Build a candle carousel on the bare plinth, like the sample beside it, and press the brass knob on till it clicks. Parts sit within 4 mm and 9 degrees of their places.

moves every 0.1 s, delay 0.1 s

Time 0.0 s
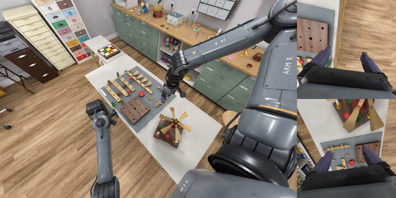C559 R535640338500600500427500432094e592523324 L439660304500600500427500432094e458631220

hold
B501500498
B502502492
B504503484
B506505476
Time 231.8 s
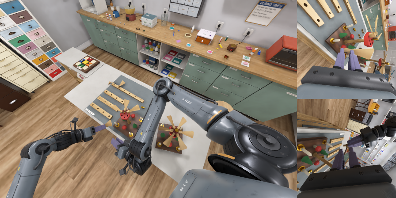C559 R450653272424543548443420480018e521598321 L428660295553569550580439499017e403606188

R489510474483505501500 L524471509503511513500
R490512475483504501500 L527475510503511512500
R491514478483504501500 L528480511503511512500
R493513484486504501500 L529485512503511513500
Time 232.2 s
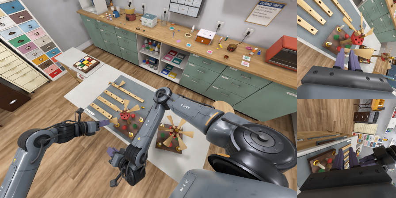C559 R445658260426553542444418506018e521608316 L438647299547576544588456483017e402599195

R496511489490502501500 L529488512503511513500
R498507493494501501500 L529491512504511513500
R499504498497501500500 L527494511504511513500
R500502499 L526497510503511513500
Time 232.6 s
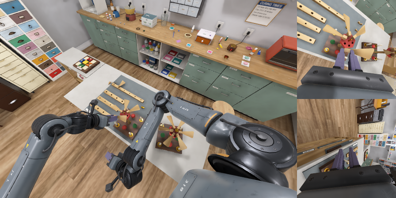C559 R443662255427558536446419522018e520610313 L451642305538583541591475466017e404594206

L523498510503511513500
L519502509503510512500
L514509506502508509500
L508513503501505506500
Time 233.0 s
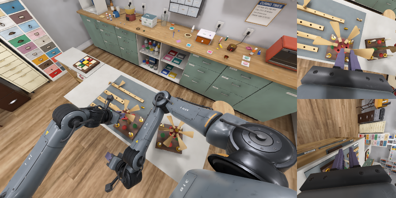C559 R443663254428559535445419523018e520611313 L461641309528587540587495450017e409589216

L503515501
L501514500
L500509500
hold
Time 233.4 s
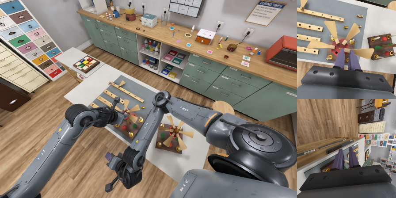C559 R443663254428559535445419523018e520611313 L463648310525588539585500447017e411591218

L500501500
hold
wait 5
L500501500
L501503501500501501500
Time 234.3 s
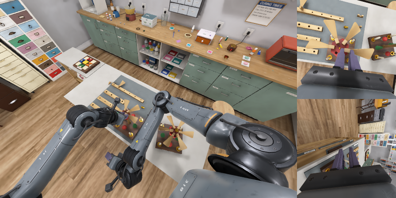C559 R443663254428559535445419523018e520611313 L463649310525588539585500447017e411592218

L502504502
L501504502
L500505501
L500504500
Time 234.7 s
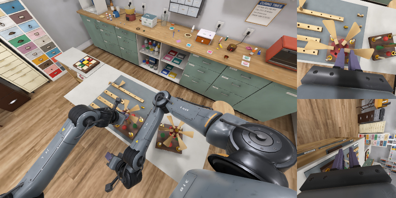C559 R443663254428559535445419523018e520611313 L464650310525589539584500446017e412592219

L500503500
L500503500
L500504500
L500505500
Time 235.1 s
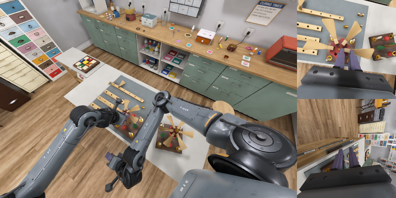C559 R443663254428559535445419523018e520611313 L464652310525589539584500446017e412593219

L500505500
L500505500
L500506500
L500505499
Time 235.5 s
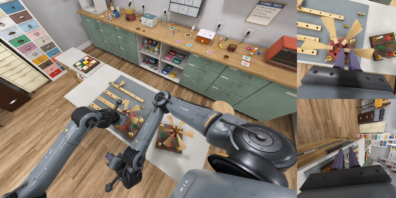C559 R443663254428559535445419523018e520611313 L464654310525589539584500446017e412594218

L500503499
hold
hold
L500500500500500500500
hold
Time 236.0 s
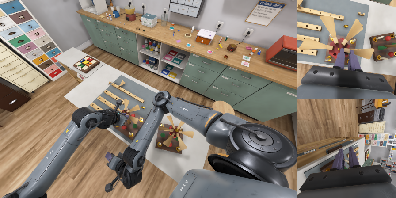C559 R443663254428559535445419523018e520611313 L464655310525588540584501446017e412595218

hold
R500500500
L500500500500500500510
L500500500500500500506
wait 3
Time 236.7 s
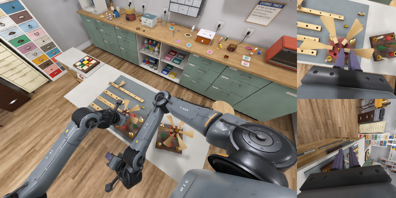C559 R443663254428559535445419523018e520611313 L464654310525588540584500446022e412594218

hold
L500499499
L499493497
L497485495
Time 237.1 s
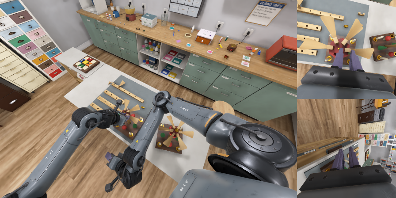C559 R443663254428559535445419523018e520611313 L464654310525588540584500446023e412594218

L495478493
L495475493
L495479494
L498485496e495486499
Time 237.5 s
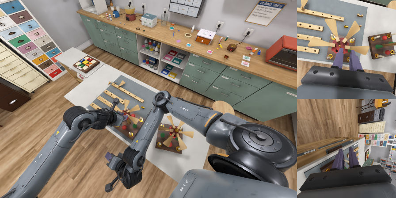C559 R443663254428559535445419523018e520611313 L462646307525588540584501446023e409590216

L499491498e495485499
L499496499e497489500
hold
hold
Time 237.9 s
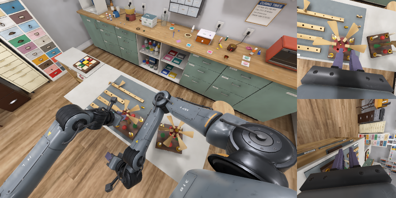C559 R443663254428559535445419523018e520611313 L461641306525588540584501446023e407585216

hold
B500500503
B500500510
B500500521
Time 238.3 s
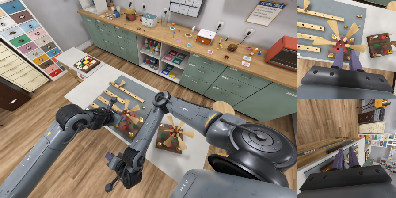C559 R443663254427559535445419523018e520611313 L461641306525588540584500446023e407585216

B500500531
B500500541
B500500550
B500500558
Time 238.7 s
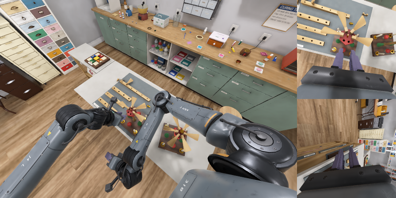C559 R443665253427559534445419522018e521613313 L460643305524588540585501448023e408587216

B500500564
B500500569
B500500573
B500500576
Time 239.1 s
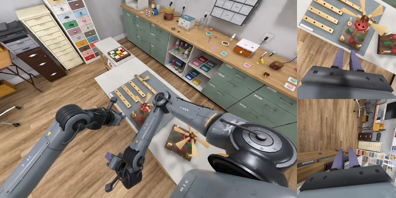C559 R437666249427559533445419521018e515614310 L454644302524588540586501448023e403588213

B500500579
B500500579
B500500576
B500500574
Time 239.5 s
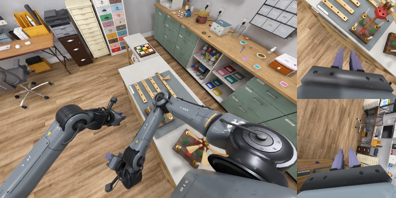C560 R443664251426559533445419521018e521612313 L459643304524588541586501449023e409586215

B500500570
B500500564
B500500557
B500500550
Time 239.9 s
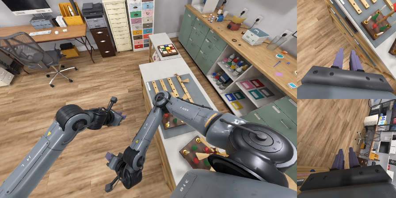C558 R438662251427559535445419522018e517610311 L456640303524588540585501447023e403584214

B500500542
B500500532
B500500521
B500500511
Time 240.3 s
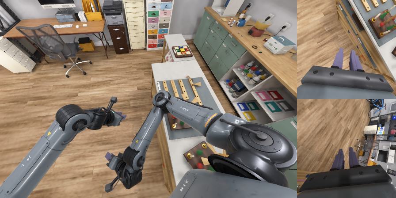C560 R443663252427559534445419522018e520611312 L461641304524588540585500447023e408585214

hold
hold
hold
hold
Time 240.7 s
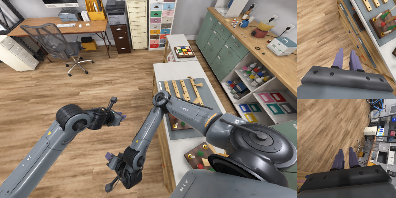C559 R443664253428559536446419524018e521612311 L462642305525588539584500445023e407586215

hold
R504500505498503500500
R510500510495507501517
R517501517493511502500
R521501522492513502500
